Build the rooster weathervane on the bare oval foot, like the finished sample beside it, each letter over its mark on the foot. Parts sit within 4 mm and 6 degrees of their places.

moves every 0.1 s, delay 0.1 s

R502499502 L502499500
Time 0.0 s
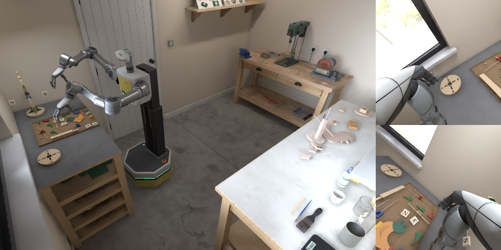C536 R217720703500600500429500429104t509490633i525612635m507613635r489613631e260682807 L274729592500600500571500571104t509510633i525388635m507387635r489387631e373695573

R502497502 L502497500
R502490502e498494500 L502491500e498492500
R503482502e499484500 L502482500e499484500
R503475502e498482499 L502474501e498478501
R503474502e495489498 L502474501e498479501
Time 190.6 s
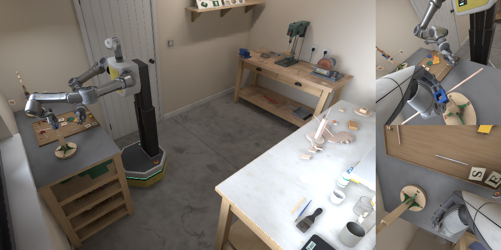C536 R278764619529510405493599508000t518545633i526556635m507553635r489545565e229736741 L259740574516598491523487404029t515471634i526425635m507425635r489453560e336677577

Lt500483496
Lt500483496
Lt500483496
Lt500483495
L502501502t500483495
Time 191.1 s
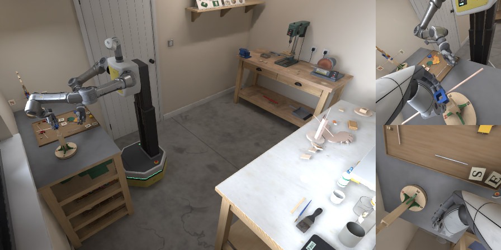C536 R278764619529510405493599508000t518545633i526556635m507553635r489545565e229736741 L259740574516598491523487404029t515471634i526425635m507425635r489453560e336677577

L502504502500501500500t500483495
L502504502t500483495
Lt500483495
L501501502t500483495
L501502501t500483495
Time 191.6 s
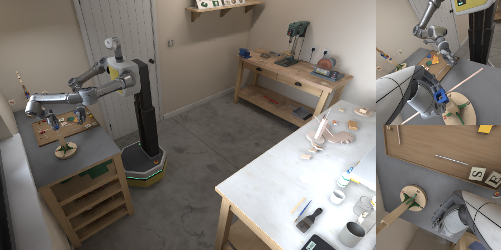C536 R278764619529510405493599508000t518545633i526556635m507553635r489545565e229736741 L259742574516598491522487403029t515471634i526425635m507425635r489453560e336678577

L501502501t500483496
L502500501t500483496
L503500501t500483496
L504499500t500483495
L503500500t500483495
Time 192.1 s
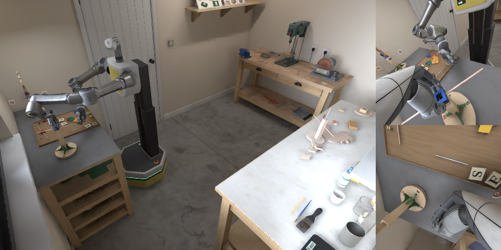C536 R278764619529510405493599508000t518545633i526556635m507553635r489545565e229736741 L260743573516598491522487403029t515471634i526425635m507425635r489453560e336679577

L502502501t500483495
L501503501501500501500t500483495
L501502501502500504500t500483495
L502500500503500506500t500483495
L503500500504500507500t500483495e506503496
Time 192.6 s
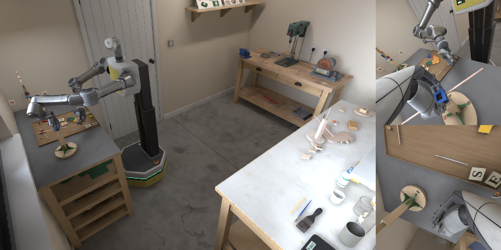C536 R278764619529510405493599508000t518545633i526556635m507553635r489545565e229736741 L260744573512599493523491403029t515471634i526425635m507425635r489453560e339680575

L503501500504500506500t500483496
L502501501503500505500t500483496
L502501501502500503500t500483495
Lt500483495m500507498
Lt500483495
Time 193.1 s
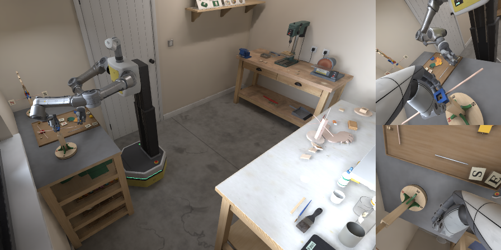C536 R278764619529510405493599508000t518545633i526556635m507553635r489545565e229736741 L260745573505600498523497403029t515471634i526425635m507425635r489453560e342681573

Lt500483495
Lt500484496
L501502502t500484496
L501507501500500501500t500484496
L501513501501500502500t500483496
L501517501t500483496
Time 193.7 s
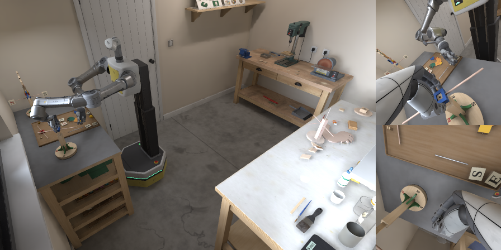C536 R278764619529510405493599508000t518545633i526556635m507553635r489545565e229736741 L260747573504600498523498403029t515471634i526425635m507425635r489453560e342683573

L501517501501500502500t500483495
L501513501t500483495
L502509501t500483495
L501506501500500501500t500484496
L501503501t500484496
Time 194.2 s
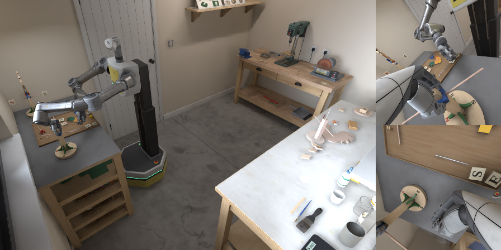C536 R278764619529510405493599508000t518545633i526556635m507553635r489545565e229736741 L260755573502600500523500403029t515470634i526425635m507425635r489453560e343687573

L501501501t500484496
Lt500483495
Lt500483495
Lt500484495
Lt500492498i500505499m500504499
Lt500500501i500501500m500501500
Lt500501500i500499500m500499500
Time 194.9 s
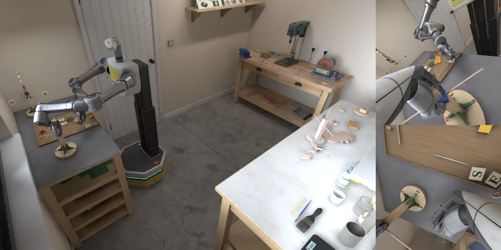C536 R278764619529510405493599508000t518545633i526556635m507553635r489545565e229736741 L260756573501600500523500403030t515471634i526425635m507425635r489453560e343688573

hold
Lt500500499i500498500m500498500
hold
Lt499505500i500495500m500495500
Lt499506500m500495500r500502505
Lm500497500r500503507
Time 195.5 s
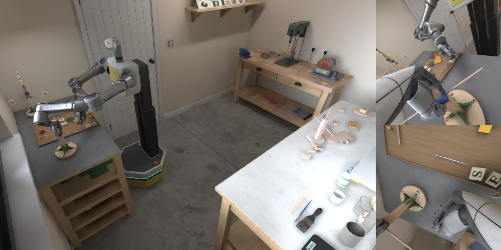C536 R278764619529510405493599508000t518545633i526556635m507553635r489545565e229736741 L260756573501600500523500403042t514477634i526419636m507419635r490455563e343688573

Li499500500r500503507
Li500501500m500501500r500501506
Li500501500
R502496508 L501494501t499503500i500497500m500498500
R504491520 L501484501t499505500i500495500m500495500r500500501e495491503
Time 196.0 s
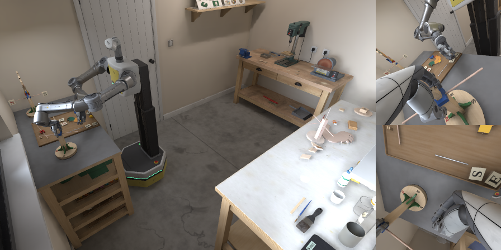C536 R278763620529510405493599508000t518545633i526556635m507553635r489545565e229736742 L260755573501600500523500403044t514479634i526419636m507419635r489457571e343688573

R505485533 L500473505500499500500t500497500i500502500m500501500
R507480544 L500464511t501491499i500507499m500506499r500500499
R503480549e495488541 L500460518500498500500t501496500i500503500m500503500r500500501
R494484548e495482547 L500460527500498500500t500497500i500502500m500501500r500500501
R486488544e480441541 L500463535500497500500t500503500i500499500
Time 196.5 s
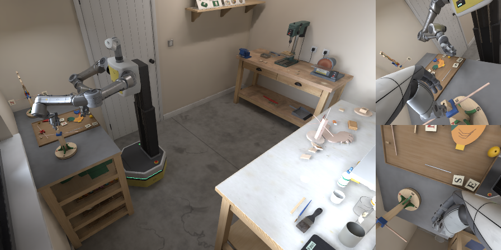C536 R279755641528510405493599508000t518545633i526556635m507553635r489545565e226730761 L260738579501600500526500403039t514476634i526421635m507420635r489457571e346677572

R478491542e472402533 L500470542500497500500
R470493542e482399534 L499476545500497500500i500499500
R465495542e499427545 L499483551500496500500
R461496543 L499486558500495500500
R458497543 L500489561501495500500
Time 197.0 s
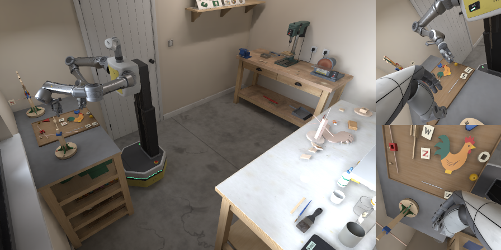C536 R261751665528510405493599508000t518545633i526556635m507553635r489545565e221692783 L259726608502600499533498406041t514478634i526421635m507420635r489457572e349667572

R457498541 L500493562501495500500e490488507
R456499538 L499497561501495500500e486485510
R456500537 L498498560500494501500
R455499536 L499499560500494501500
R454497535e512462506 L500499560501494501500e479484516
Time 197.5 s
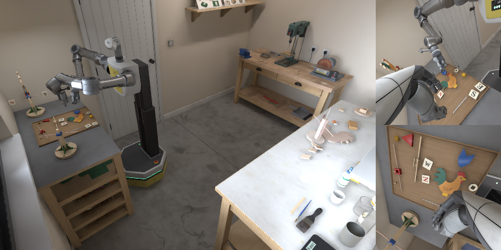C536 R240751683529509405493599508000t518545633i526556635m507553635r489545565e232671801 L258724636502600498542498409041t514478634i526421635m507420635r489457572e343658577

R454496533e509472504 L500501561501494501500e476481520
R454497532e508485506 L499503561500494501500e473480524
R451495529e506496506 L499507560500494501500e470480528
R450493526e503503505 L499512559501494501500e468481533
R448489519e498507500 L499518557501494501500
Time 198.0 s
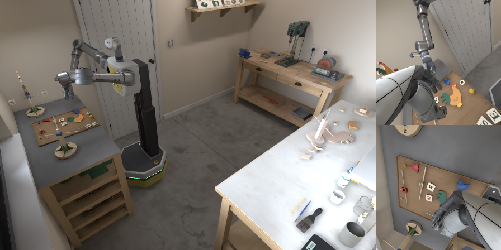C536 R213749700528510405493599508000t518545633i526556635m507553635r489545565e236663806 L257727668502600498552498414041t514478634i526421635m507420635r489457572e329646591

R447486511e494508495 L499525553501494501500
R448483503e489511489 L500533549501495501500e464513529
R450481497e486509483 L500541543501495501500e464544514
R456482494 L500548535501495502500e467565505
R465485494 L500552529501495502500e473576501
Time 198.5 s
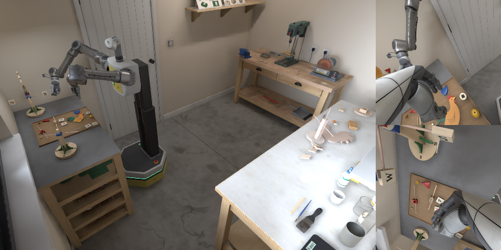C536 R186741702529510405493599508000t518545633i526556635m507553635r489545565e232667800 L256746693502600499560498420041t514478634i526421635m507420635r489457572e311657604

R481490496 L501556524501495502500e479578503
R495495499e496503494 L501557522501496502500e485577506
L500557520501496502500e490573509
R502498501 L500556518500496501500e494568512
L500550515500497501500e497558514
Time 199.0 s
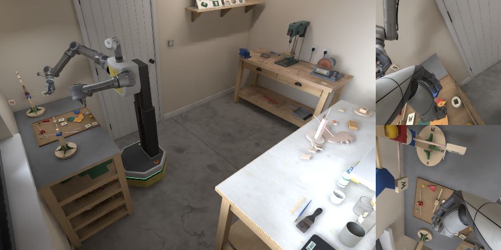C536 R181739702529510405493599508000t518545633i526556635m507553635r489545565e230667798 L256777705501600500566499425041t514478634i526421635m507420635r489457572e304694608

L500540512e499544513
L501524506500499501500
L501509502
hold
hold
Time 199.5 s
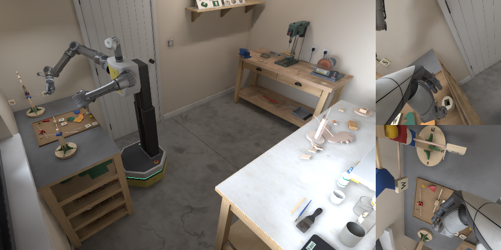C536 R181739701529510405493599508000t518545633i526556635m507553635r489545565e230667798 L256786707501600500567500426041t514478634i526421635m507420635r489457572e304706611

L501499500
hold
R502499500
R504499499 L501500499
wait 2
L502500500
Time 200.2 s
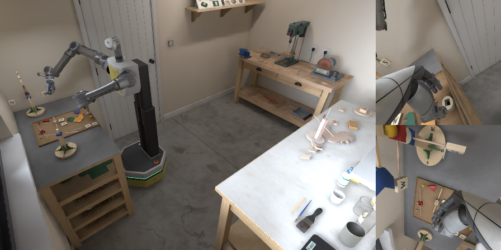C536 R181739701528510405493599508000t518545633i526556635m507553635r489545565e230667798 L255786707500600500567500426041t514478634i526421635m507420635r489457572e304706611

L502508500
L502517499
L502520499
L502517500
L502513500
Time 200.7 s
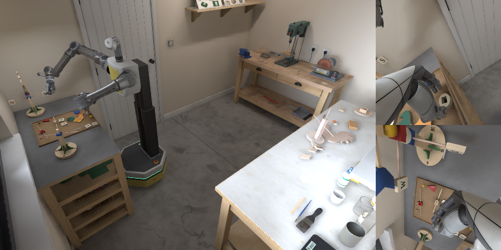C536 R181739701529510405493599508000t518545633i526556635m507553635r489545565e230667798 L255794707501600500567500425041t514478634i526421635m507420635r489457572e305713612

L502509500
L501506500
L501504500
hold
hold
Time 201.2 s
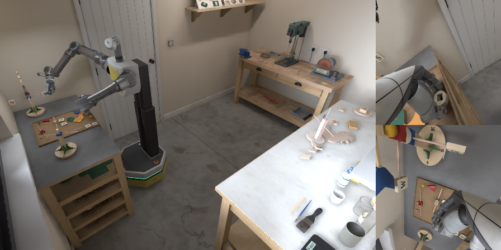C536 R181739701529510405493599508000t518545633i526556635m507553635r489545565e230667798 L255797707501600500567500426041t514478634i526421635m507420635r489457572e306716612

Lt500499500i500501500m500501500
Lt501496500i500505500m500505500
hold
Lt501496500i500505500m500505500
Li500505500m500505500
Lt500502500i500505500m500505500
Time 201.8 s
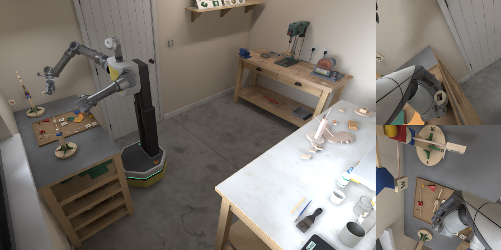C536 R181739701529510405493599508000t518545633i526556635m507553635r489545565e230667798 L256797707500600500567500426032t515474634i526426635m507426635r489457572e306716612

Lt500498500i500501500m500501500
Lt501490498i499502499m500502499r500500498
Lt502482496i499504498m499504497r500500497
Lt501483496i499507498m499507497r500500497
Lt501484496i499509498m500508497r500500497
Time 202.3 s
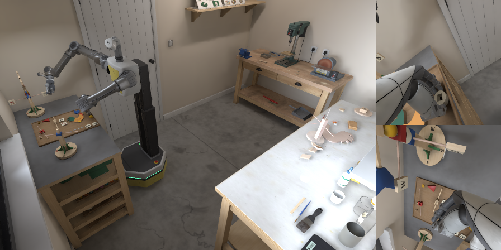C536 R181739701529510405493599508000t518545633i526556635m507553635r489545565e230667798 L256797707500600500567500426029t515472633i526427635m506427635r489457569e306716612

L502496500t501485497i499510498r500500497
L502493500t501485497r500500497
L501487499t501484497i499509498r500500497
L501482499t501484496r500499497
L501476500t501484496r500499497
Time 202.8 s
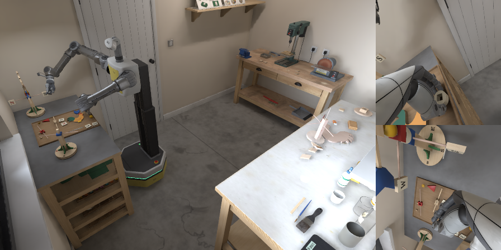C536 R181739701529510405493599508000t518545633i526556635m507553635r489545565e230667798 L255794707500600500567500426029t515473634i526428635m507428635r490457565e305712611

L502476501t501484496m499507498r500499497e494477499
L502483500t501484496
Lt501484496r500499498
Lt501484496r499498499
Lt501484496
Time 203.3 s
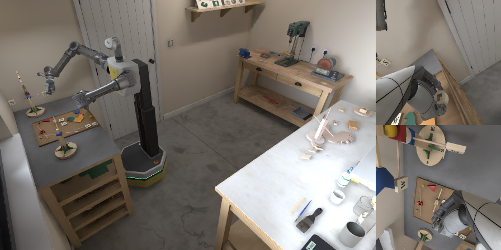C536 R181739701529510405493599508000t518545633i526556635m507553635r489545565e230667798 L256786707500600500567500426028t515473634i526428635m506428635r489454560e304706610

L501497499t501484496
L498488494t501484496
L494476487t501484496
L491464480499501501500t501484496
L489456476t501484496
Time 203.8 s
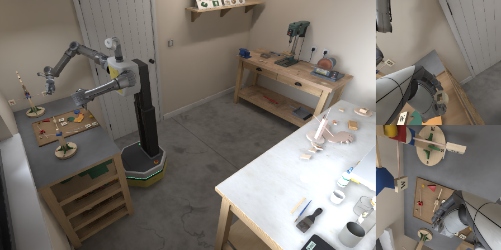C536 R181739701529510405493599508000t518545633i526556635m507553635r489545565e230667798 L252775701499600499566500425028t515473634i526428635m506428635r489453560e304696607

L488450474499502500500t501484496e503436493
L487449473498502500500t501484496e505430497
L487449472498502500500t501484496e508429502
L487450471498502500500t501484496e511429507
L488452469498502500500t500484496e514431511
